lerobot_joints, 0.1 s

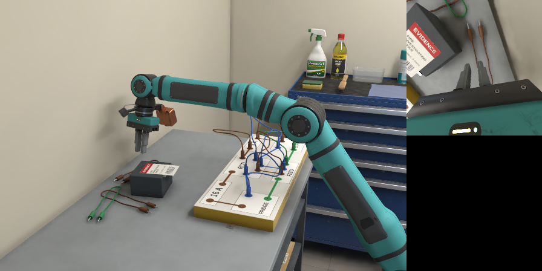R joints 26 31 58 12 89 100, 897 -356 96, 13 17 -98, 80 -60 0, 17. Base. Camera 721 1123 703, -3 -93 -35, -100 4 -1
{"j1.pos": 26.0, "j2.pos": 31.3, "j3.pos": 57.6, "j4.pos": 12.1, "j5.pos": 88.6, "j6.pos": 100.5, "grip.pos": 15, "forward.pos": 0.0, "left.pos": 0.0, "turn_left.pos": 0.0}

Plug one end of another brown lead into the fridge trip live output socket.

{"j1.pos": 26.3, "j2.pos": 31.0, "j3.pos": 60.7, "j4.pos": 11.9, "j5.pos": 85.9, "j6.pos": 99.7, "grip.pos": 15, "forward.pos": -0.1, "left.pos": 0.2, "turn_left.pos": 0.0}
